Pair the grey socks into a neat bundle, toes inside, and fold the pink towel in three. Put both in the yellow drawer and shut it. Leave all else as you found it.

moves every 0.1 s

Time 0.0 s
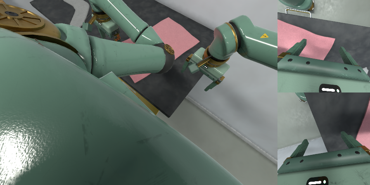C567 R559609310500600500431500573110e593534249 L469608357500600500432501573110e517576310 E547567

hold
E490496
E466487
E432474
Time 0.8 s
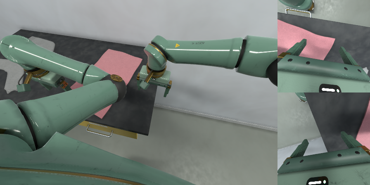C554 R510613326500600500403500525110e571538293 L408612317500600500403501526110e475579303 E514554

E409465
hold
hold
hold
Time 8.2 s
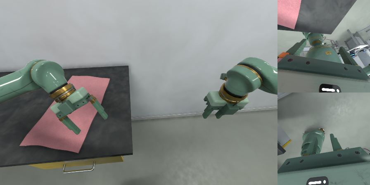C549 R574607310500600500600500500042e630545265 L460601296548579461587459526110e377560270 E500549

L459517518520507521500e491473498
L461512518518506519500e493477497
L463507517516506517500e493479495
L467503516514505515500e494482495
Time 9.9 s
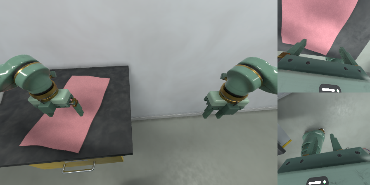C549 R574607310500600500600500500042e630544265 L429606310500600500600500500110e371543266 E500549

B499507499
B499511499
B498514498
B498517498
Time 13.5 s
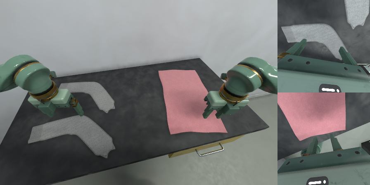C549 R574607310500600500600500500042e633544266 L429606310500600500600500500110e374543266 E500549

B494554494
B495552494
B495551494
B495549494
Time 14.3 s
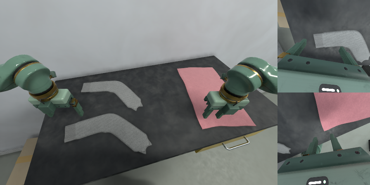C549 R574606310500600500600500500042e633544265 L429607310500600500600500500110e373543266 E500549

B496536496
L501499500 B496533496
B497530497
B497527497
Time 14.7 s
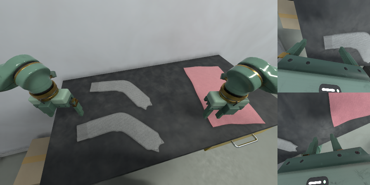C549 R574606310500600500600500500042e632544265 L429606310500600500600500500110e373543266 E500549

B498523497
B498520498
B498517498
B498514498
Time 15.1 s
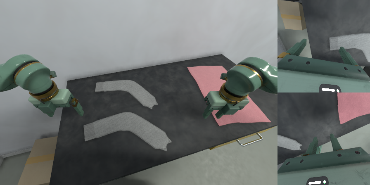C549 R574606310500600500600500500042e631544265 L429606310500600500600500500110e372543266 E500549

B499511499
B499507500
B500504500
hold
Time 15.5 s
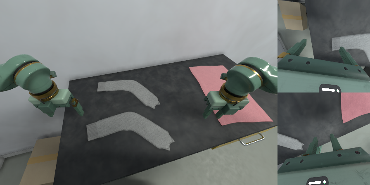C549 R574606310500600500600500500042e631544265 L429606310500600500600500500110e372543266 E500549

hold
hold
R496500502500502500500 L501500504501500500460
R477502514502513500500 L506501527505498499460
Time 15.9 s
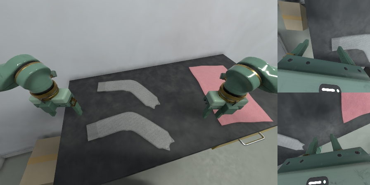C549 R573607311500600500600500497042e630545266 L429607312500600501600500500081e371543267 E500549

R456504528504524501500 L511503554510496499460
R444505536505530501500 L513504569512495498472
R443505536505531501500 L514504570513495498500
R444506534505530501500 L514503567513495498500
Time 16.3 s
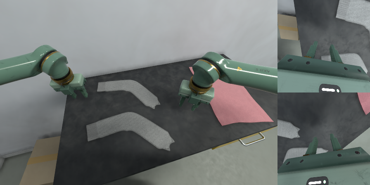C549 R550609325501600506590502456042e616550284 L435609339502599517600497507042e380546278 E500549

R446508532505527501500 L513505564513496499500
R450510531504523501500 L512509561511496499500
R454513529504520501500 L511512557510497499500
R458515527504517501500 L510514552509497499500
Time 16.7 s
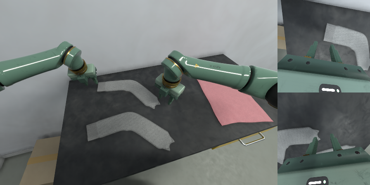C549 R530614337503599510571505430042e595556297 L440613364503595530599494511042e392551289 E500549

R462515523503513501500 L509514545507498500500
R476510514502508501500 L506510528504499500500
hold
R500499501 L501498501
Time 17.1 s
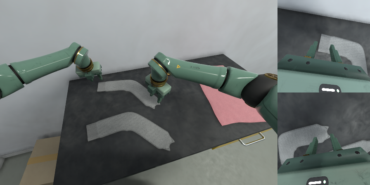C549 R522617342503599511564507423042e584559301 L443617373502594534599493513042e401555295 E500549

R501499499501499500500
R500503500 L500502500501500500500
R500517502 L502517500
R500531502501500500500 L504530500501500500500
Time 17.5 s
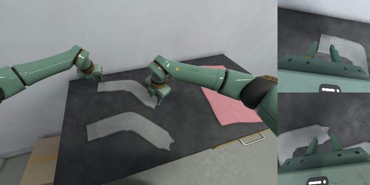C549 R522622343503599512564507424042e583561301 L443621374503594535599493513042e401556295 E500549

R500532501 L504532500
R500524501e496509498 L502523500
R500512500 L501511499501500500500
L500503499
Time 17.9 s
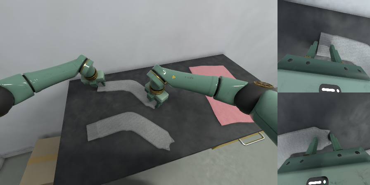C549 R522630344503599513564508424041e582565300 L444630374503593536599493512042e404562295 E500549

L500500500
hold
L500500500
L500502499
L500504499
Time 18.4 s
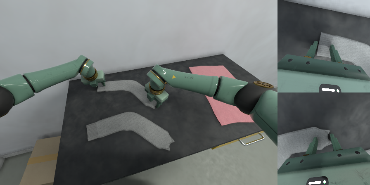C549 R522630344503599513564508424042e582565300 L444630374503593536599492513042e404562295 E500549

L500503500
hold
hold
hold
L500502500
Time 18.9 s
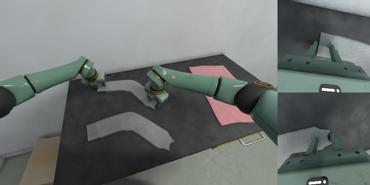C549 R522630344503599513564508424042e582565300 L444631374503593536599492513042e404562295 E500549

L500504500
hold
hold
R498502502500500500492 L503502500500500500492
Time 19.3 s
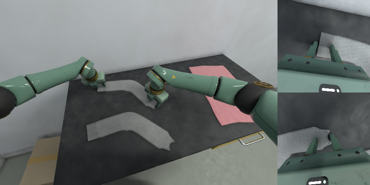C549 R522630344503599513564508424041e582565300 L444632374502593536599493513042e404563295 E500549

R497502504 L506502500
R495502506500500500492 L508501501499500499492
R494502507 L509501501499500499500
R494502506500500501492 L508501501499500500492
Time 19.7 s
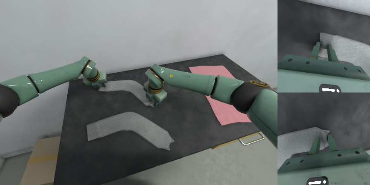C549 R520630346504599512564507424025e579565301 L447632374502594535599493513026e406563296 E500549

R495502506 L507501501
R497501503500500500492 L505501500500500500492
L502501500
R500502500500500500497 L499501500500500500496
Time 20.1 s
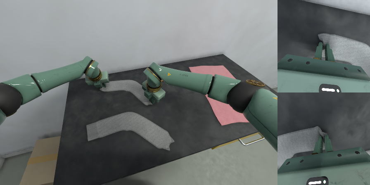C549 R519630347503599512564507424009e577565301 L449632374502594535599493513011e408563297 E500549

hold
R501502500500500500497 L499501500500500500497
hold
hold
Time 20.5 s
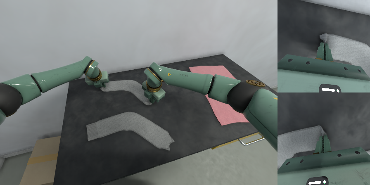C549 R519630347503599512564508424003e577565301 L449632374503594535599493513003e408563297 E500549

hold
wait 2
R503489493 L500489489499499500500
R505476486500499500500 L502476479498498500500
R506467482500497500500 L503467473497498499500
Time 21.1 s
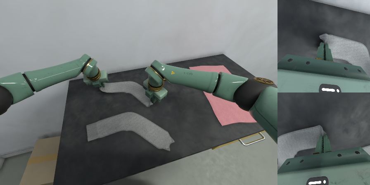C549 R520624343503599513565508425003e580563301 L449625369502594534599493515003e404560295 E500549

R506468481 L503468470496497499500
R507473478499497500500 L503474467496496499500
R508478474499495500500 L504479462495495498500e482484492
R509482471499494500500 L504483457493494498500
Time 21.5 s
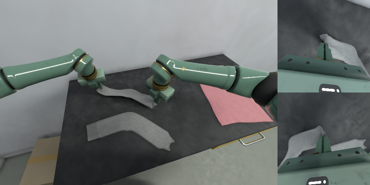C549 R523614334502599513570508429003e588557300 L451615354502596529597492521003e396554292 E500549

R510486468499494499500 L504487453492494498500
R510490467499494499500 L504492451492494498500
R510494467499494500500 L504496452493494498500
R510498467499494500500 L504499453493494498500
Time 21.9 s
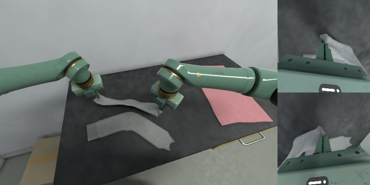C549 R527610321501599513575508435003e596555297 L452612335502598520595492530003e389551287 E500549

R509501468499494500500 L504501453493494498500
R507503469499495500500 L503504455494495499500
R505506470500496500500 L501508458495496499500
R502512471 L499513464
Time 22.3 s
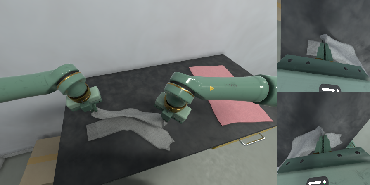C549 R529612310500599513579508440003e601556294 L453614319503599514593493536003e385553283 E500549

R500517472 L498517469498498500500
R498519474 L498520474
R498520477499499500500 L498521477
R497519481 L497520480
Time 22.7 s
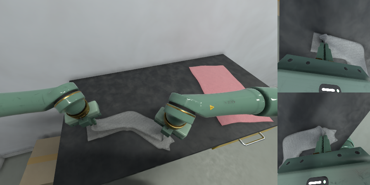C549 R529620299500599512580507440003e601561293 L452622308503599512592493538003e382557278 E500549

R498519483e496507500 L497519483
R498517486e495502502 L498518485
R499515488e496503501 L499515488
R499509493500500500500e497504499 L499509493
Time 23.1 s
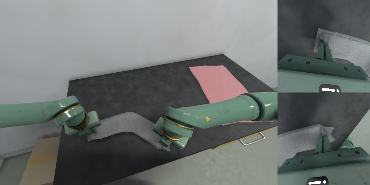C549 R528628293500599512580507440003e600564293 L451630301503599512592493538003e381561275 E500549

hold
hold
hold
hold
R501499499500500500540 L497500499500500500540
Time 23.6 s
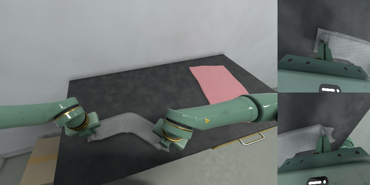C549 R528628293500599512580507440004e599565293 L451630301503599512592493537003e381561275 E500549

R502499498501500500540 L493499497500500500540
R504499497501500501534 L488498495500500500537
R506500497 L483496494
R507499496501500501500 L477492496
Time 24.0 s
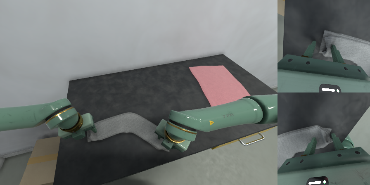C549 R530628292499599513580508440051e601565291 L445629300503599512592493537051e377559271 E500549

R507499495502499502500 L472488499
R506499496 L468481504
R504500498501500501500 L466475509
L464472513
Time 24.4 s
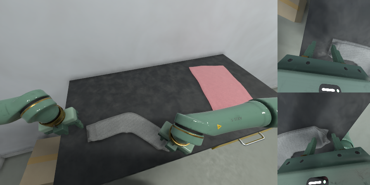C549 R532628291497599515580511441051e605564289 L431621302503599512593493537051e369552260 E500549

R500500500 L462470515
R498500502 L462469515
R497500503 L464471514
R497500502 L477481509
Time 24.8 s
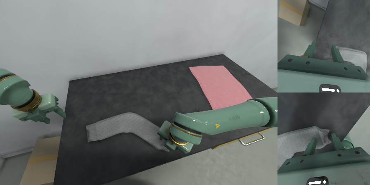C549 R531628292497599515580511441051e604565289 L416609308503599512593493537051e365545250 E500549

L491493504500500500500
hold
hold
R500503499500500501500
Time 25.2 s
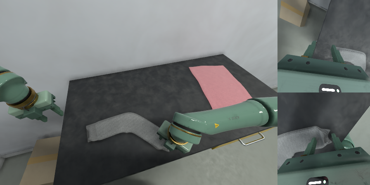C549 R531628292497599515580511441051e604565290 L416608309503599512593493537051e365544249 E500549

R500506498
R501505498500500501500
R500502500
hold
hold
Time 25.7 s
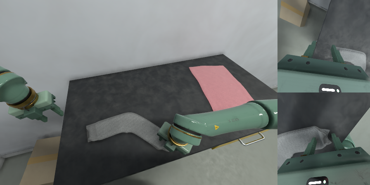C549 R531630291496599515580512441051e605566289 L416608309503599512593493537051e365544249 E500549

R498500502501500500492
R496500504
R494501504
R494500504500500500492
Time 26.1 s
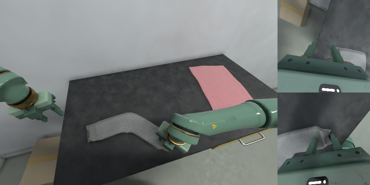C549 R530630292496599515580512441043e603566290 L416608309503599512593493537051e365544249 E500549

R494501504
R494501504500500500492
R494500504
R495500503500500500492e494496506
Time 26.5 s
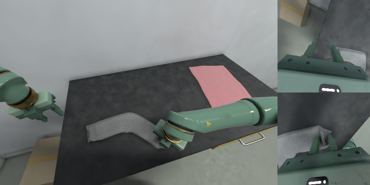C549 R527630294497599515580512441027e601566291 L416608309503599512593493537051e365544249 E500549

R497501502e496495505
R499500501500500500492
R500500500
R500501499500500500495
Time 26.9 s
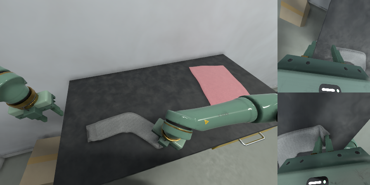C549 R526630295496599515580512441012e600565292 L416608309503599512593493537051e365544249 E500549

hold
R501501499500500500497
hold
hold
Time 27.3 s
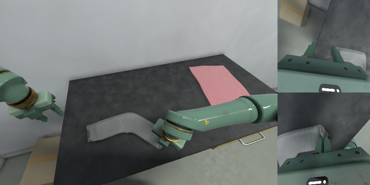C549 R526630295496599515580512441004e600565292 L416608309503599512593493537051e365544249 E500549

hold
R491486506498496495500
R481471514496492490500
R473466519495490488500
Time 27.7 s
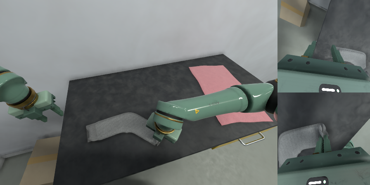C549 R521623298504599512585503447004e593560297 L416608309503599512593493537051e365544249 E500549

R469470520495490488500
R466476521495490489500 L501499499
R463482521495490489500
R461491520495490489500
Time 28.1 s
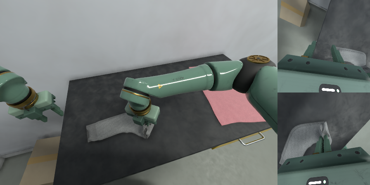C549 R507614307519598506590484460004e571549306 L416608309503599512593493537051e365544249 E500549

R459498519495490489500
R461505516496490490500
R465511513496490490500
R473516509497491491500
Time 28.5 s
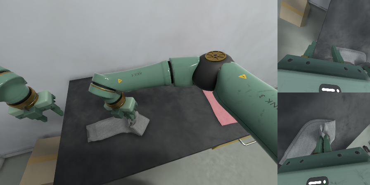C549 R491617313534594502591467475004e545546305 L416608309503599512593493537051e365544249 E500549

R480518506498493493500
R485520504499495496500
R488520503499496497500
R494514502
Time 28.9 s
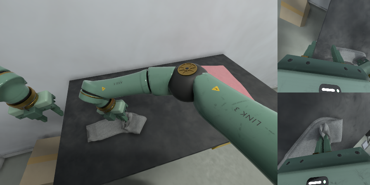C549 R485624315540592501590461481004e530550300 L416608309503599512593493537051e365544249 E500549

hold
R501501500
hold
hold
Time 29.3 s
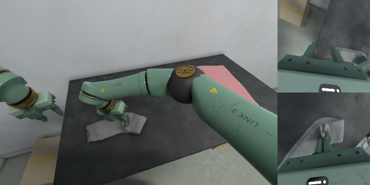C549 R485625315540592502590461482004e530551299 L416608309503599512593493537051e365544249 E500549

R495499501501500506528
R490497502502500512500
R486492503504500518500
R486485502504500521500
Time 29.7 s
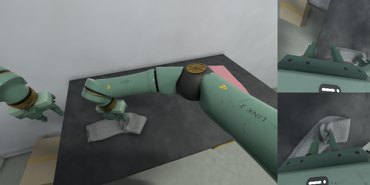C549 R480623316522597506596479481032e536552302 L416608309503599512593493537051e365544249 E500549

R493478501504500519500
R505473499503500516500
R522472496502499510500 L502500499
R538473494501498505500 L505501498
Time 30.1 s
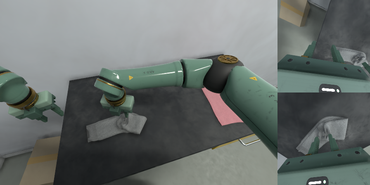C549 R485612315502599510598500481032e553549306 L416608309503599512593493537051e365544249 E500549

R551479492500497501500e555490502 L511502497
R559485492499495500500 L517503496500500499500
R565492492499492499500 L523505494
R570496492499490499500 L527507493501500499500
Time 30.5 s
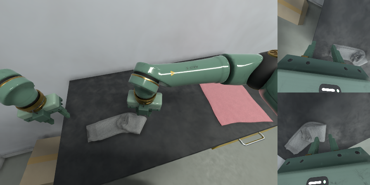C549 R506607313500599511599501488032e578546305 L422610307504599512592492537051e366546253 E500549

R572499492499489499500 L532509492501500499500e507507519
R572500492499488499500 L535510492501500498500e510507523
R572500493499488499500 L537511491
R572500493499488498500 L536512491
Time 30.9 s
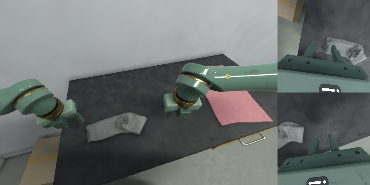C549 R535606310498599511600501505032e607542292 L436614304506599513592490537051e370549262 E500549

R572500492499488498500 L534514491500500499500
R568500493499489499500 L529514492
R543500495 L517509495
R517500497499498499500 L506503498501500499500
